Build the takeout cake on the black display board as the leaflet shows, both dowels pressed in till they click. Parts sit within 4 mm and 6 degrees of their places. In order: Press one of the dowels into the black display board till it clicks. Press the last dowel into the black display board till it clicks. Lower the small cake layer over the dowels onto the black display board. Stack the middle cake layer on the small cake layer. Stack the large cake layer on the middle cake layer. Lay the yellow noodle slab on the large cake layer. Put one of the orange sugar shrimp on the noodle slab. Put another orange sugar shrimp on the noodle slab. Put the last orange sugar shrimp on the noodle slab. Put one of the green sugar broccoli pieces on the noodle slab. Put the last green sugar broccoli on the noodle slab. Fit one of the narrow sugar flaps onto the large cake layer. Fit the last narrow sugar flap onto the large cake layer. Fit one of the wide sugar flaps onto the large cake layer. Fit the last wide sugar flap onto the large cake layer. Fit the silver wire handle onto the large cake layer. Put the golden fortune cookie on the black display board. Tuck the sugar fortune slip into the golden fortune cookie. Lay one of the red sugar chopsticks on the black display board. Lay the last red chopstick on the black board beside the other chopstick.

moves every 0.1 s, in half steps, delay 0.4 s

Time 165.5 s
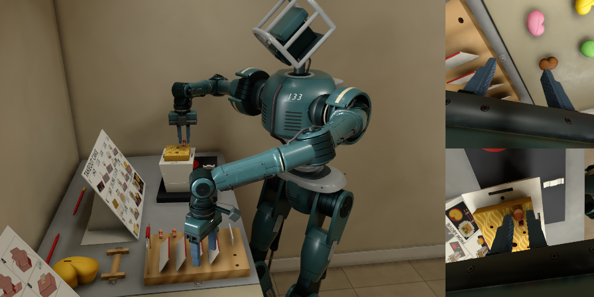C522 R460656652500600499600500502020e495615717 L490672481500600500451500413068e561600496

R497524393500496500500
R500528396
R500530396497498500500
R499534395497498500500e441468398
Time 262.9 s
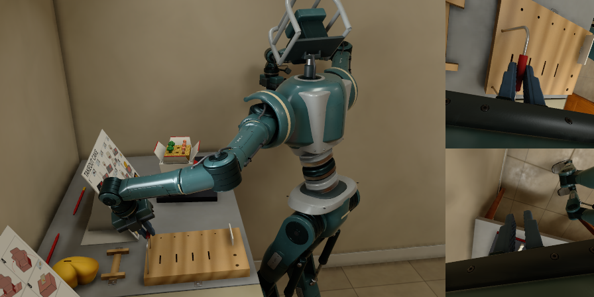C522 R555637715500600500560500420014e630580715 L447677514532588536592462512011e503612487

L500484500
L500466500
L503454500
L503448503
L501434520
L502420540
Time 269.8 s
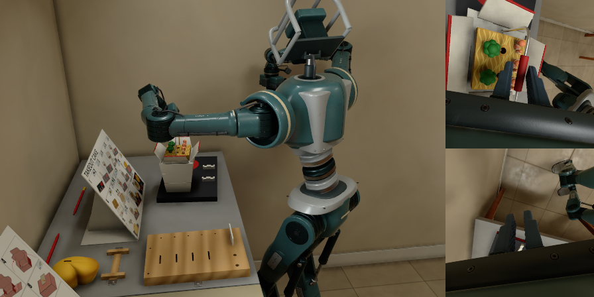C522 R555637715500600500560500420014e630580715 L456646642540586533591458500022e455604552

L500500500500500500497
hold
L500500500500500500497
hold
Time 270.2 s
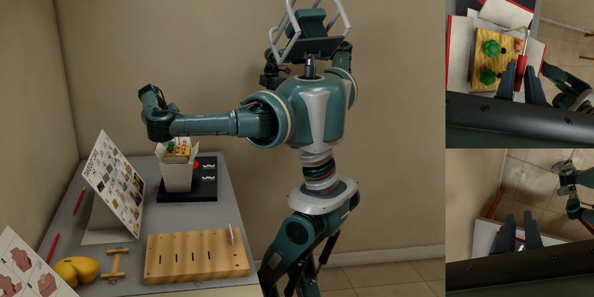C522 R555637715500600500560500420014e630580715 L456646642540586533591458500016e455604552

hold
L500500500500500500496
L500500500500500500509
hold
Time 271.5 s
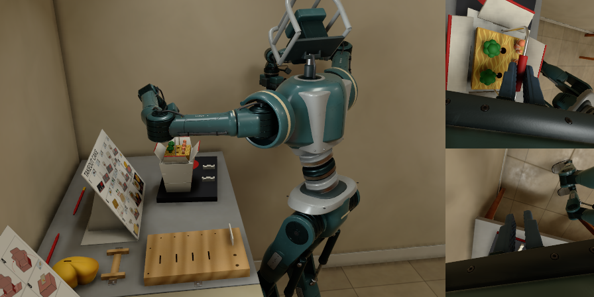C522 R555637715500600500560500420014e630580715 L456646642540586533591458500012e455604552

hold
hold
L500500500500500500497
L500500500500500500496
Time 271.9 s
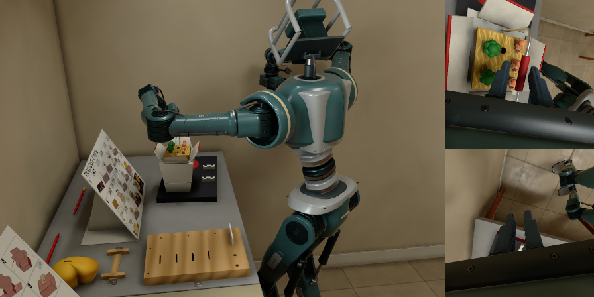C522 R555637715500600500560500420014e630580715 L456646642540586533591458500029e455604552

hold
L500500500500500500497
hold
L500500500500500500497
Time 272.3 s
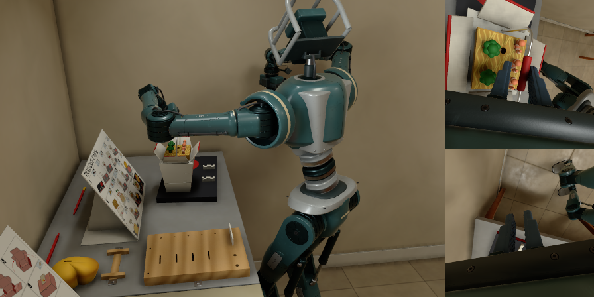C522 R555637715500600500560500420014e630580715 L456646642540586533591458500025e455604552

hold
L500500500500500500497
hold
L500500500500500500497
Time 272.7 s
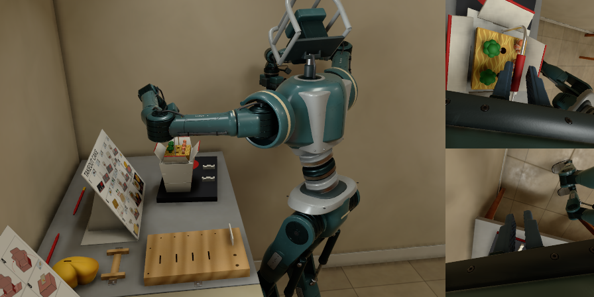C522 R555637715500600500560500420014e630580715 L456646642540586533591458500019e455604552

hold
L500500500500500500497
hold
hold
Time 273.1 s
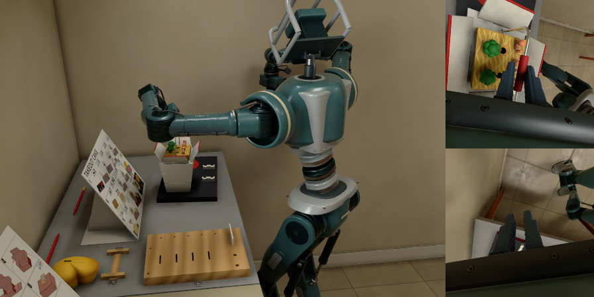C522 R555637715500600500560500420014e630580715 L456646642540586533591458500013e455604552

hold
hold
L500500500500500500496
L500500500500500500517
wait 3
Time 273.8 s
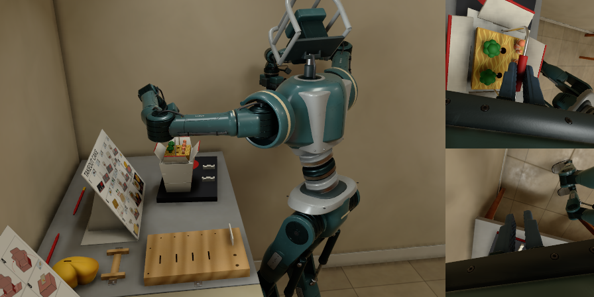C522 R555637715500600500560500420014e630580715 L456646642540586533591458500011e455604552

hold
hold
hold
hold
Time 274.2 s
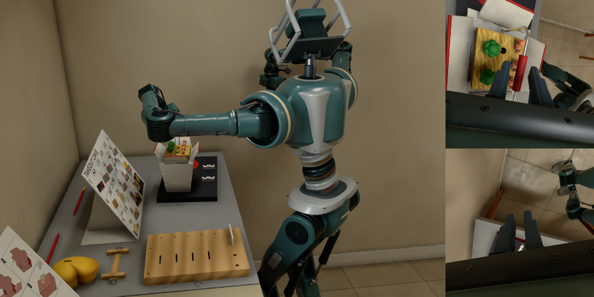C522 R555637715500600500560500420014e630580715 L456646642540586533591458500028e455604552

R487488487500494503486
R470480473501486504500
R445490455500468510500
R427508441503448516500
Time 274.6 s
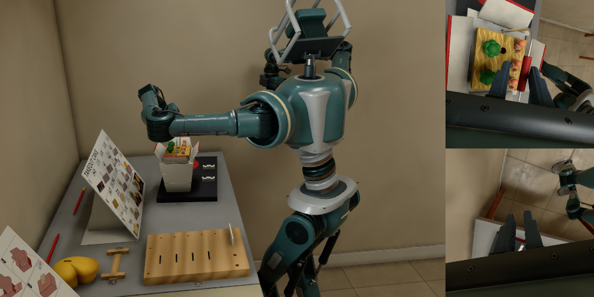C522 R555637715500600500560500420014e630580715 L456646642540586533591458500028e455604552

R427518441505438522500e457492504
R434522448506434523500
R439524452509434524500
R438526453513434523500
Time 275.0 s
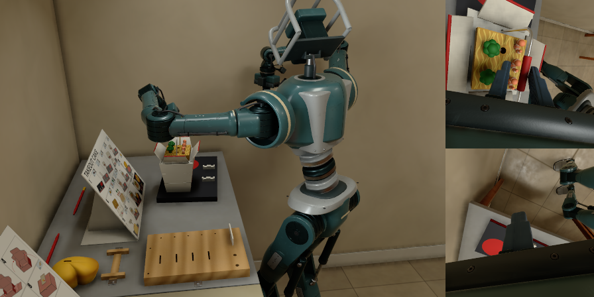C522 R546634708494600500573504432000e626577715 L456646642540586533591458500028e455604552

R438528453516434523500
R438528453518434524500e460506505
R439528454520436525500
R439530454525436524500
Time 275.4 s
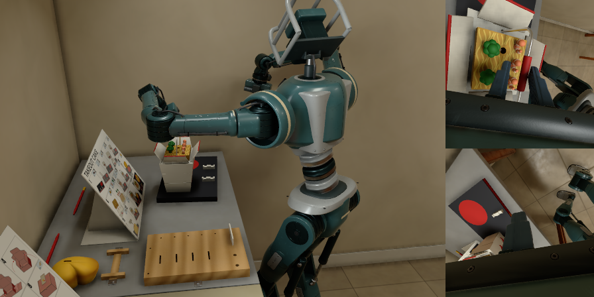C522 R532639696478598500595521475000e617577716 L456646642540586533591458500028e455604552

R440530456528438524500
R440530456528440524500
R440532456530442524500e444510495
R440532459535444523500
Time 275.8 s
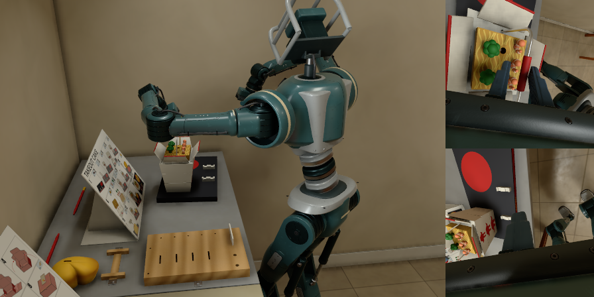C522 R518646686462592500589537527000e607579717 L456646642540586533591458500028e455604552

R440532459538444523500
R440534462539446525500
R437536461542448525500
R434538461543450524500
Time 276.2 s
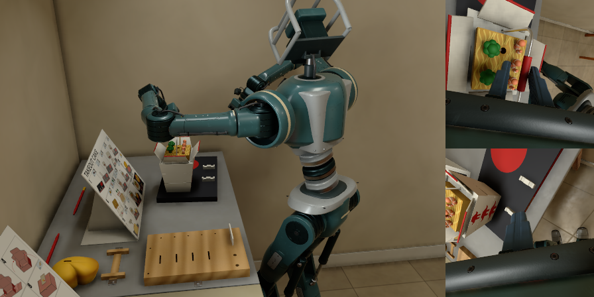C522 R505652676447585499560538570000e595582717 L456646642540586533591458500028e455604552

R431542461538458521500
R434544467530468517500
R448538478520482512500
R467526491511492507500
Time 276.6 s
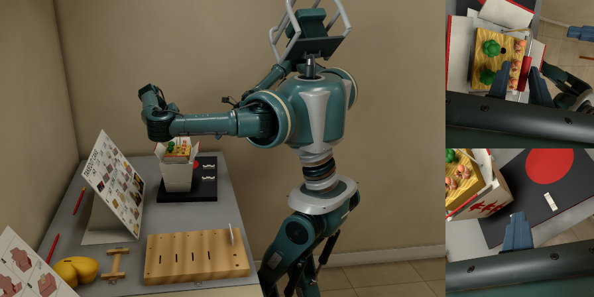C522 R491660667433574499519519596000e581587714 L456646642540586533591458500028e455604552

R485512497504498502500
R496504501
hold
hold
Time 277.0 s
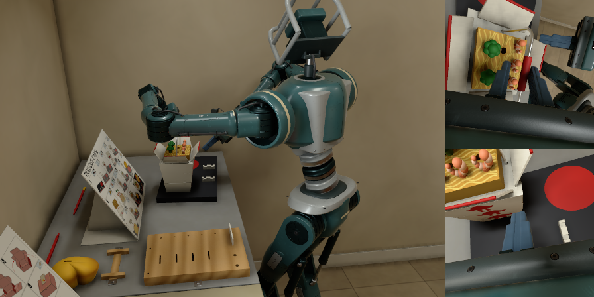C522 R479669660426567498498501600000e567596709 L456646642540586533591458500028e455604552

hold
hold
R493510501
R484520500
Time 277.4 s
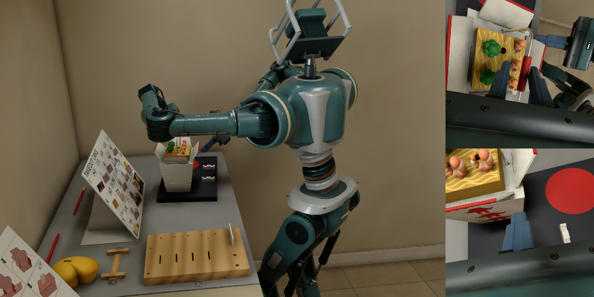C522 R478670660426567498497500600000e565597708 L456646642540586533591458500028e455604552

R482524500e484514490
R483522498e488512492
R486512499498500501500e488510492 Le497500500
R489504499
R490500500
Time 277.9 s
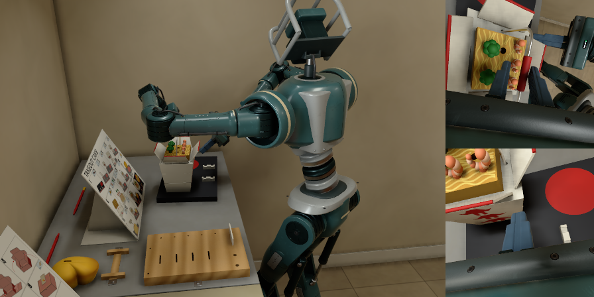C522 R476672661426567499498500600000e564599707 L456646642540586533591458500028e455604552

R493504501
R493500501
R494498499
R494498499 L500500500
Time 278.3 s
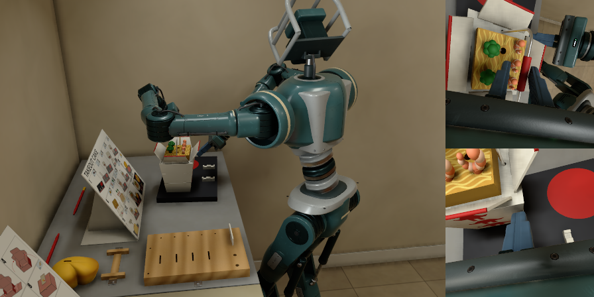C522 R473674661425567498498500600000e562600705 L456645642540586533591458500028e455604552

hold
hold
hold
hold
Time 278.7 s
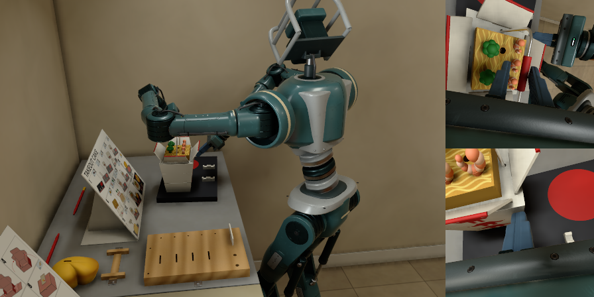C522 R471675660426567498498500600000e561601705 L456646642540586533591458500028e455604552

R506500501
R513500500
R514502501
R513502500
R507500499
hold
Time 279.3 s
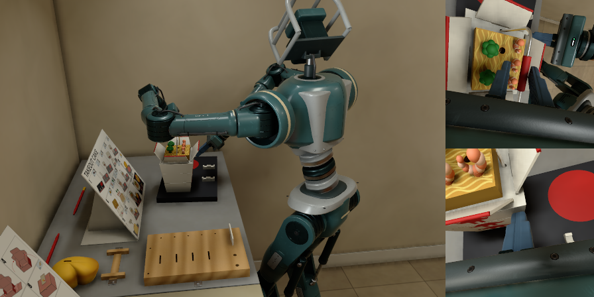C522 R471675660426567498498500600000e561601705 L456646642540586533591458500028e455604552

hold
hold
L497500500
L494500499500500500485
